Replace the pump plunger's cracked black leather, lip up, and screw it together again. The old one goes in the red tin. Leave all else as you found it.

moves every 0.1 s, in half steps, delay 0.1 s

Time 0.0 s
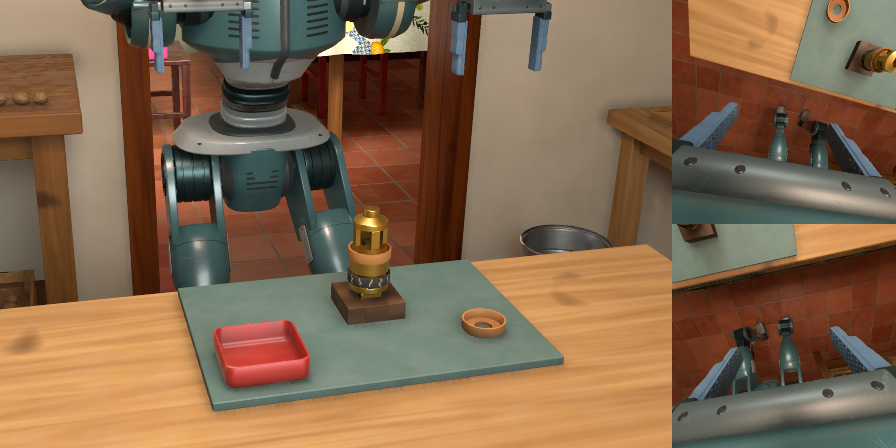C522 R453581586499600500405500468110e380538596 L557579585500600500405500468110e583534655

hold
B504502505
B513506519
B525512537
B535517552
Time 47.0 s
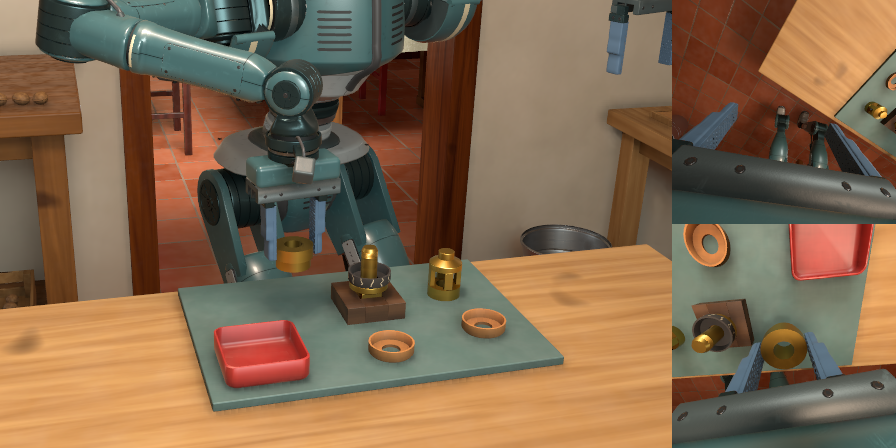C522 R487632536500600500409500459051e416561557 L611579597500600500419500441110e614534671

R496562498
R500540500
R500522500
R500512500
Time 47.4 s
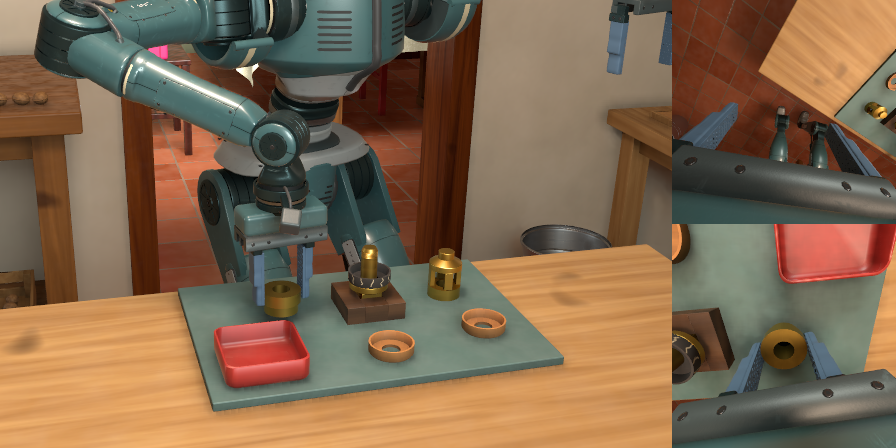C522 R484646535500600500409500459051e417565556 L611579597500600500419500441110e614534671

hold
hold
hold
R500504500500500500517
hold
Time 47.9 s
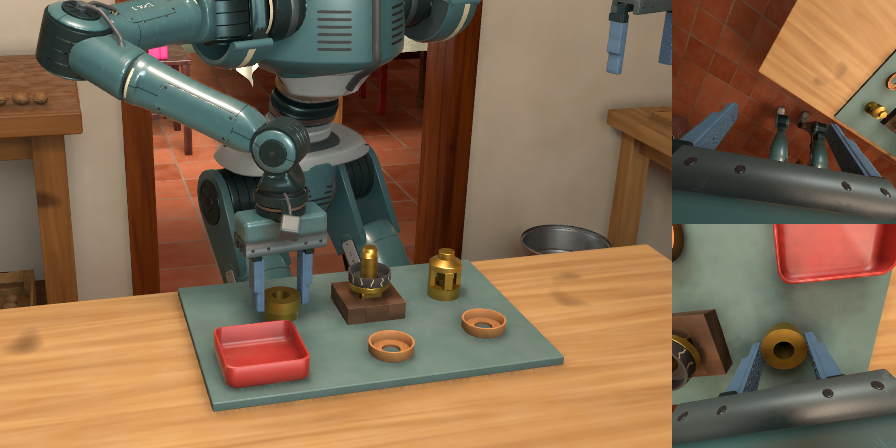C522 R484647535500600500409500459051e417565556 L611579597500600500419500441110e614534671

hold
R500500500
hold
hold
R500490500
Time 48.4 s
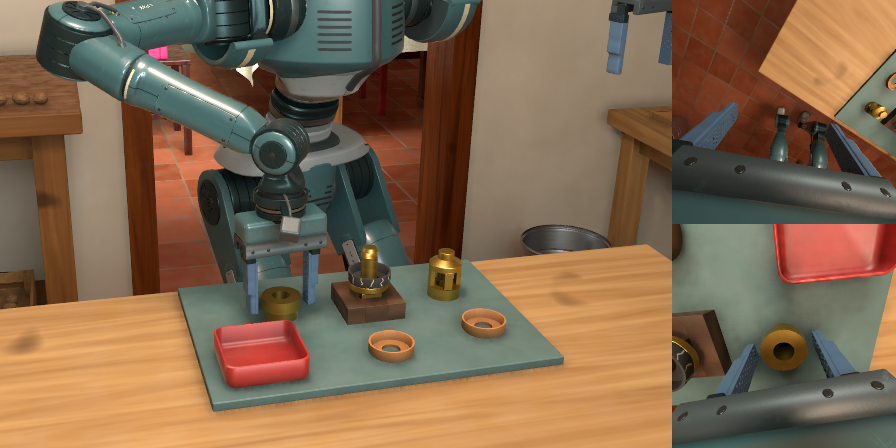C522 R484648535500600500409500459068e417565556 L611579597500600500419500441110e614534671

R500472500
R504448502
R508428503e496478504
R522420507e509472498
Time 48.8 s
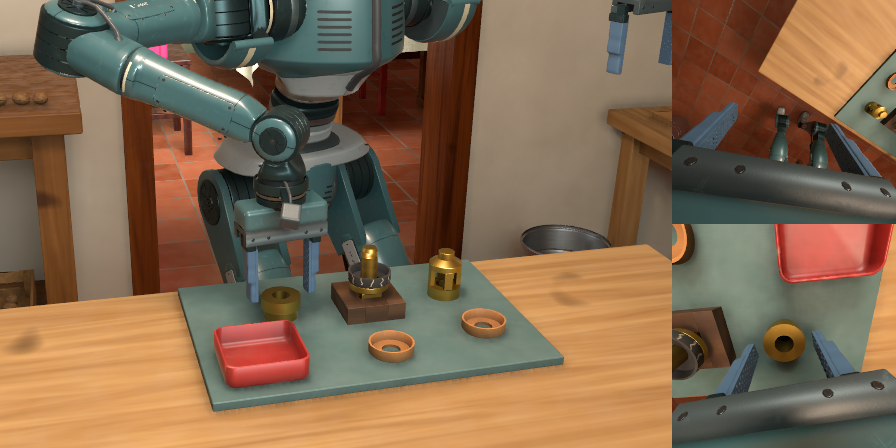C522 R485642535500600500409500459068e416564557 L611579597500600500419500441110e614534671

R542418511e523468490
R564430515
R581450518
R585476520
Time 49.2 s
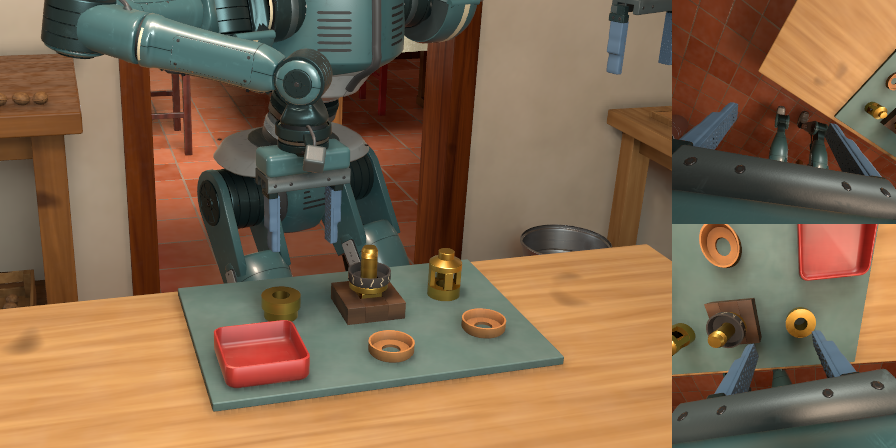C522 R493625537500600500409500459068e421558555 L611579597500600500419500441110e614535671

R583500520
R567516515
R542524508
R520520504
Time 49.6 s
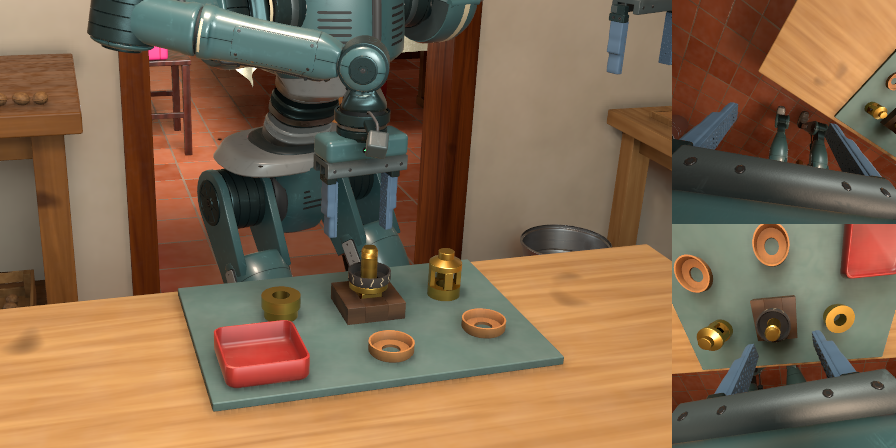C522 R510623541499600500409499459068e437555549 L611579597500600500419500441110e614535671

R507510502
hold
R500500500
hold
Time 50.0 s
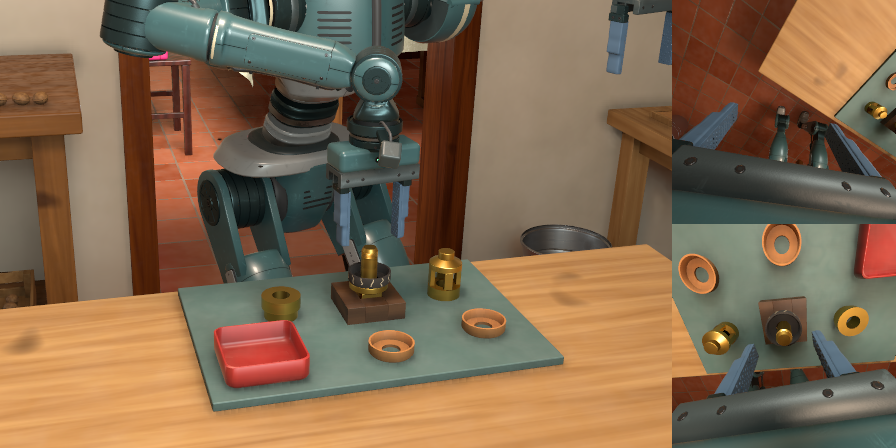C522 R513626541500600500409500459068e440556548 L611579597500600500419500441110e614535671

hold
R500522500
R500542500
R500554500
R500552500e513514496
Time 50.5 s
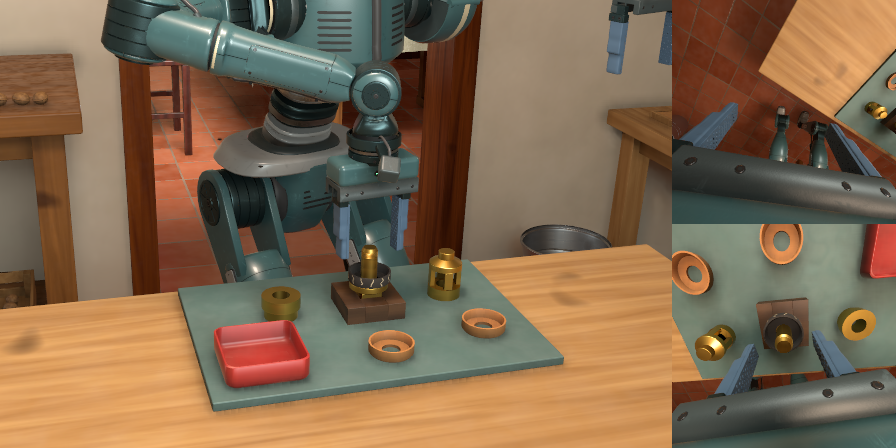C522 R513632541500600500409500459068e440558548 L611579597500600500419500441110e614535671

R500540500
R500524500
R500510500
R500502500
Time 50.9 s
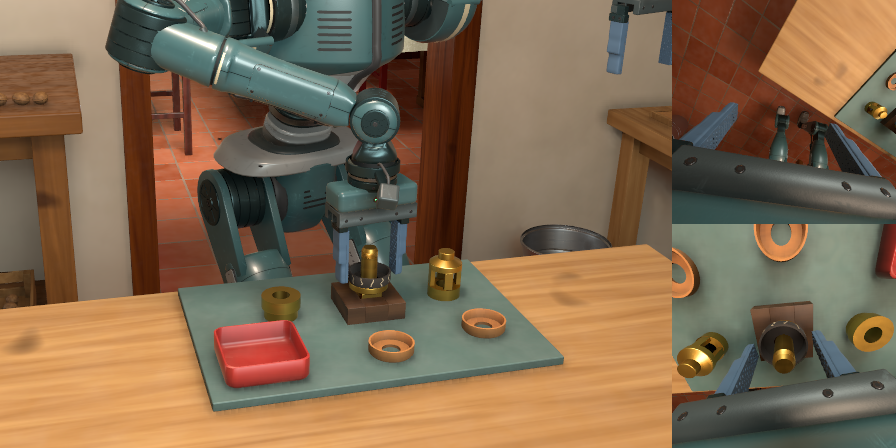C522 R513639542500600500409500459068e442561548 L611579597500600500419500441110e614534671

hold
R500500500500500500484
hold
hold
hold
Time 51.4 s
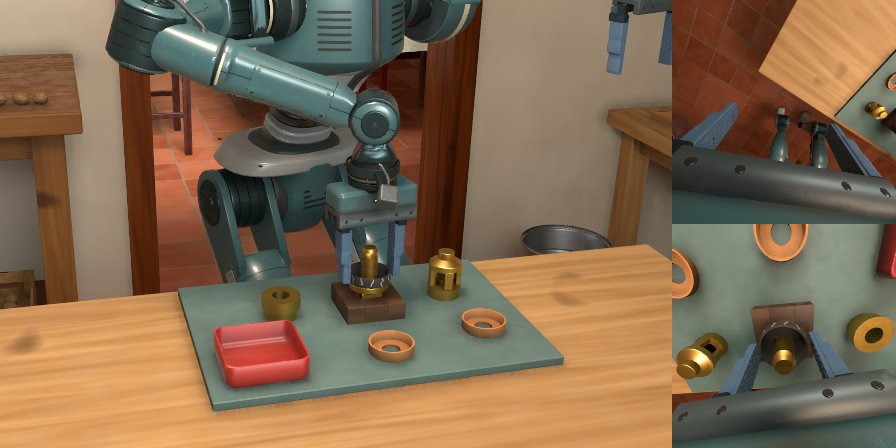C522 R513639542500600500409500459057e442561548 L611579597500600500419500441110e614534671

hold
R500500500500500500496
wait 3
R500500500500500500496
R500500500500500500509
hold
hold
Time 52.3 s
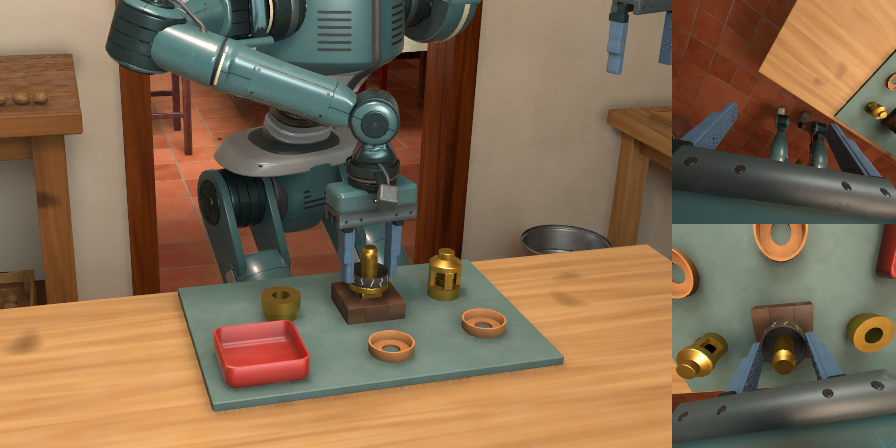C522 R513639542500600500409500459053e442561548 L611579597500600500419500441110e614534671

hold
hold
R500480500500500500507
R500458500
R500436500
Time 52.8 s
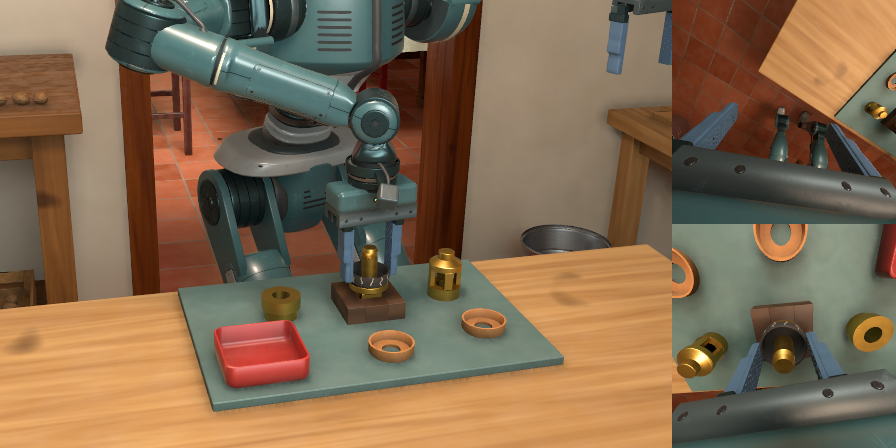C522 R513638542500600500409500459054e442560548 L611579597500600500419500441110e614534671

R497424497
R481432479
R461454457
R447482438
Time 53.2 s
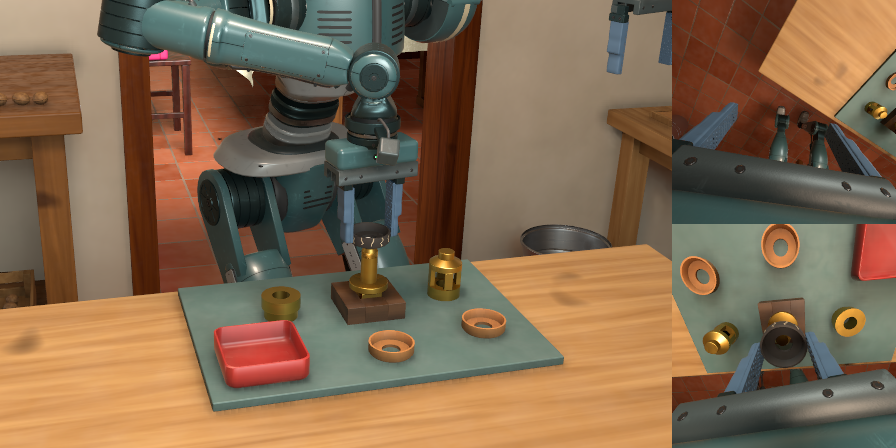C522 R511623540500600500409500459053e438555549 L611579597499600500419499441110e614534671

R439506429e461504511
R435520424
R435524424
R435528424
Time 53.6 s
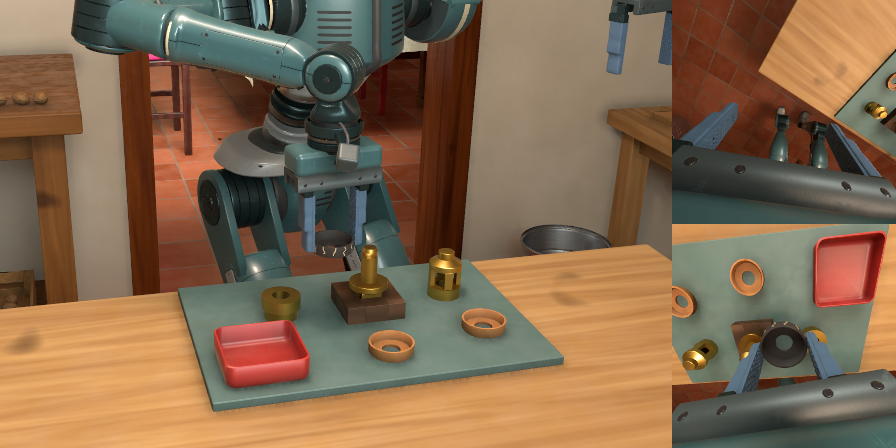C522 R499623525500600500409500459053e429556551 L611579597499600500419499441110e614534671

R437530427
R443532433
R451534442
R465532459
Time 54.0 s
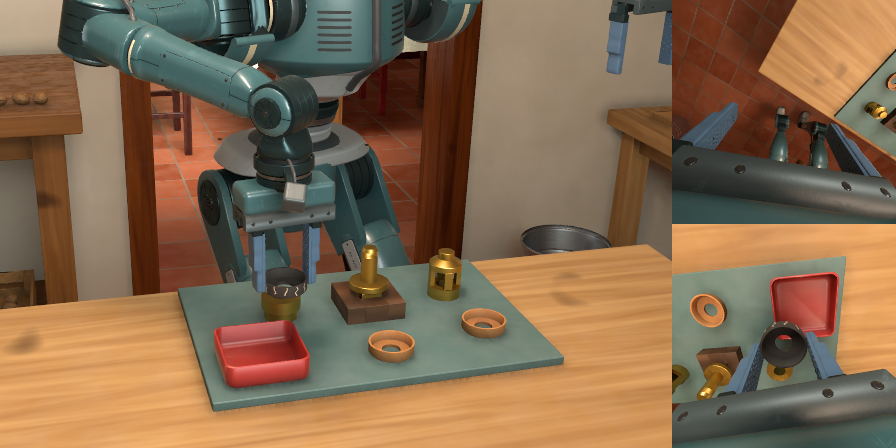C522 R485629510500600501409500459053e425561552 L611579597500600500419499441110e614534671

R480526475
R492514488
R497504497
hold
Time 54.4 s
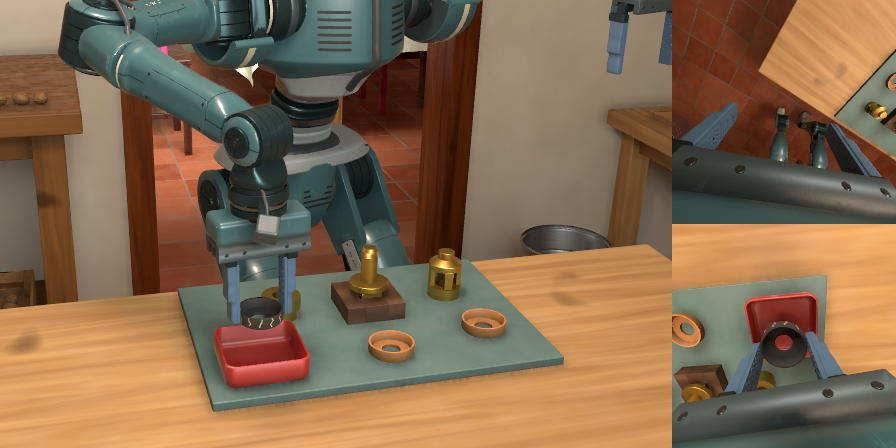C522 R480635503500600500409500459053e426563552 L611579597500600500419500441110e614534671

hold
R501514501
R501532504
R500550503e509506498
R500554500e512510495
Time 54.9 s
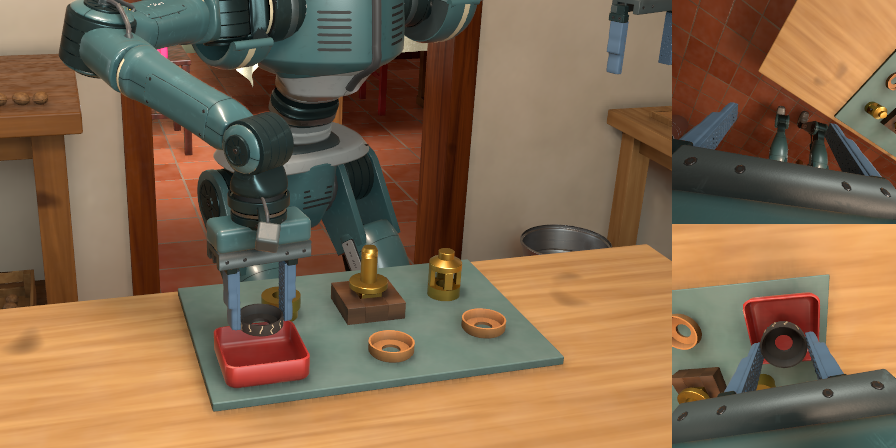C522 R480638504500600500409500459053e426564552 L611579597500600500419500441110e614534671

R501544499
R500532500
R500518500
R500510500
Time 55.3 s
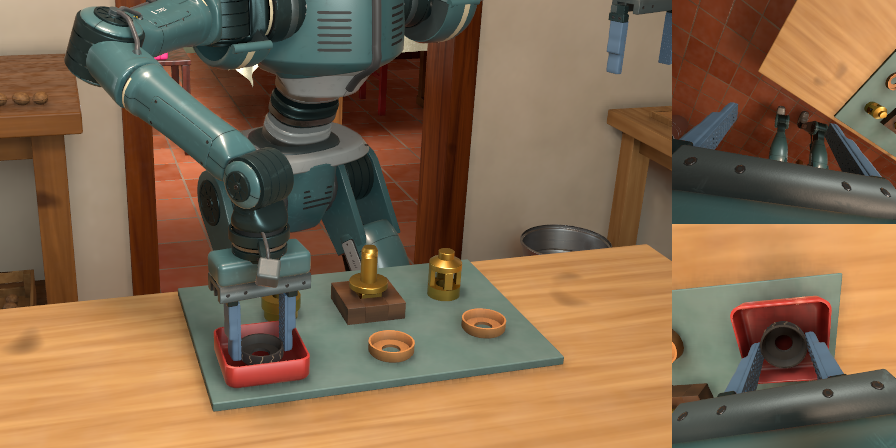C522 R480648504500600500409500459053e428566551 L611579597500600500419500441110e614535671

hold
hold
R500502500500500500510
R500502500500500500509
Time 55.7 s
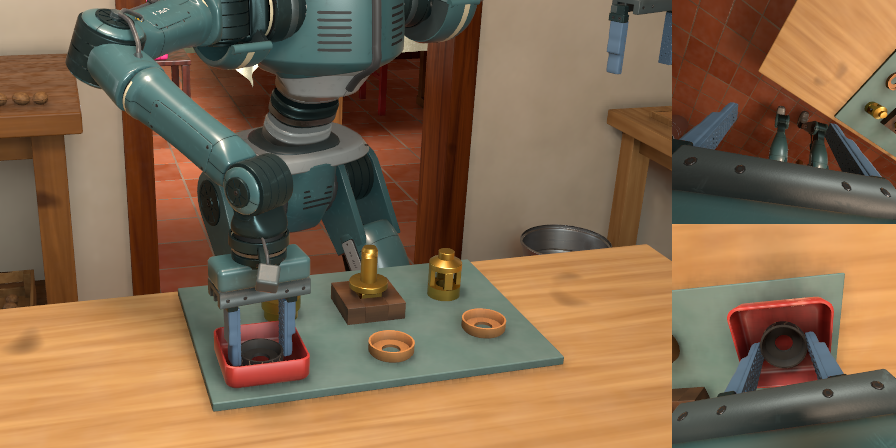C522 R480649504500600500409500459053e428567551 L611579597500600500419500441110e614535671

hold
hold
R500488500
R500470500
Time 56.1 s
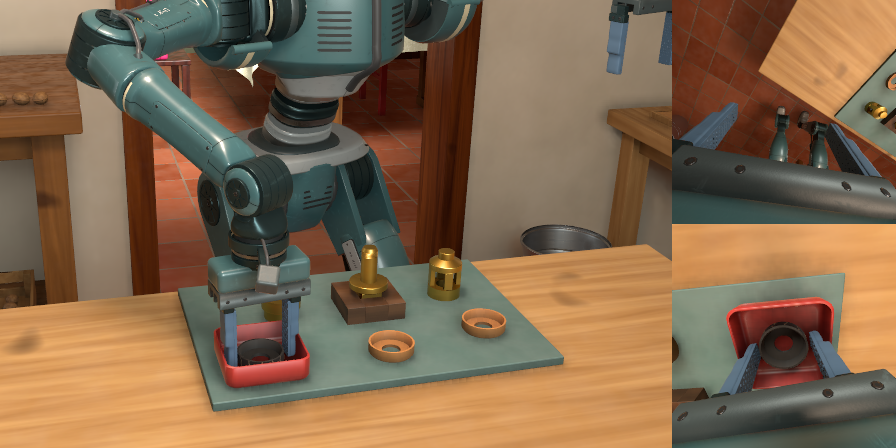C522 R480649504500600500409500459062e428567551 L611579597500600500419500441110e614535671

R508452503
R522442510
R549450518500500500508
R579472528
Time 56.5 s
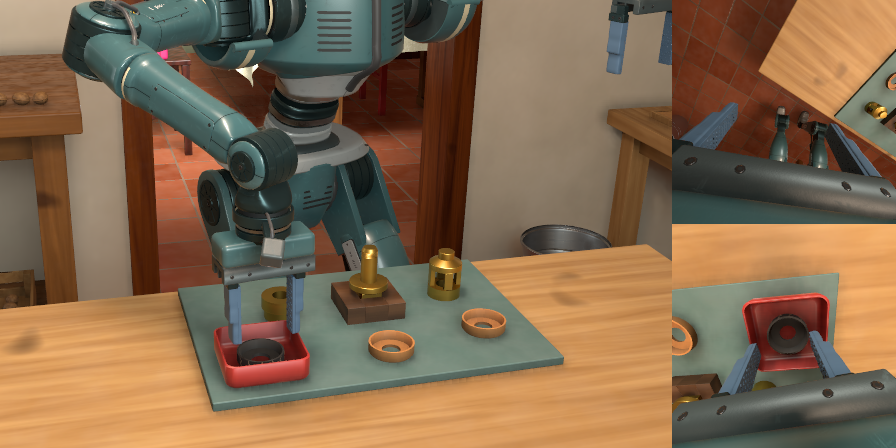C522 R482640505500600500409500459062e427564551 L611579597500600500419500441110e614535671

R597490536
R601498538e570490482
R600500536
R600502536
